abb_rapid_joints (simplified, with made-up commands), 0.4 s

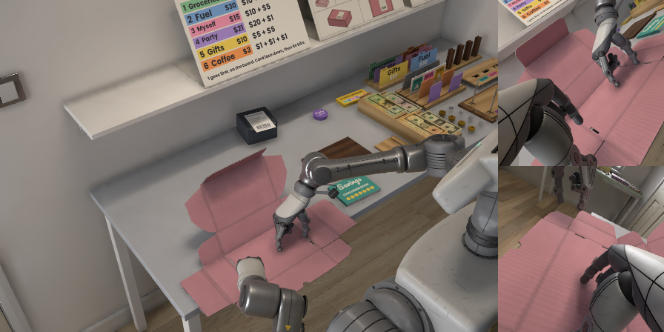R joints 55 40 -65 92 93 -55 -30, 597 -67 18, -16 1 -99, 12 99 -1, 51, tips 11 5 134, 18 96 135, 7 47 79, -11 44 70. L joints 2 26 -31 133 8 -65 19, 508 140 65, 27 -14 -95, -85 44 -31, 30, tips 13 -19 134, 16 -83 135, 7 -47 80, -11 -43 72. Torso joints 704. Base. Camera -223 659 1198, 63 -45 -63, -60 -80 -3
T_ROB_R: MoveAbsJ [54.9,40.4,-64.9,92.2,92.6,-55.4,-29.5], v10, fine, tool0;
T_ROB_R: g_MoveTo 50.8;
T_ROB_R: Set_thumb [11.1,4.8,133.7];
T_ROB_R: Set_index [18.3,96.5,135.3];
T_ROB_R: Set_middle [7.1,47.3,79.1];
T_ROB_R: Set_ring [-11.0,43.8,70.3];
T_ROB_L: MoveAbsJ [1.7,25.9,-31.2,132.7,8.5,-65.4,18.8], v10, fine, tool0;
T_ROB_L: g_MoveTo 29.7;
T_ROB_L: Set_thumb [13.4,-18.9,133.8];
T_ROB_L: Set_index [16.3,-82.9,135.5];
T_ROB_L: Set_middle [6.8,-46.7,80.2];
T_ROB_L: Set_ring [-10.8,-43.5,71.5];
Set_torso [703.7];
Set_base [0.0,0.0,0.0];

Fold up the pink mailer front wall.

T_ROB_R: MoveAbsJ [55.2,37.5,-64.2,85.3,94.7,-56.4,-34.0], v80, fine, tool0;
T_ROB_R: g_MoveTo 48.5;
T_ROB_R: Set_thumb [11.3,6.5,134.2];
T_ROB_R: Set_index [16.4,94.7,135.6];
T_ROB_R: Set_middle [7.1,47.3,78.3];
T_ROB_R: Set_ring [-11.0,43.8,69.9];
T_ROB_L: MoveAbsJ [2.0,26.0,-31.1,132.4,8.8,-65.5,18.8], v50, fine, tool0;
T_ROB_L: Set_thumb [13.6,-18.9,133.8];
T_ROB_L: Set_index [16.3,-83.5,135.5];
T_ROB_L: Set_middle [6.7,-46.1,80.1];
T_ROB_L: Set_ring [-10.8,-43.5,71.6];
Set_torso [702.6];
Set_base [-18.3,-4.2,0.2];
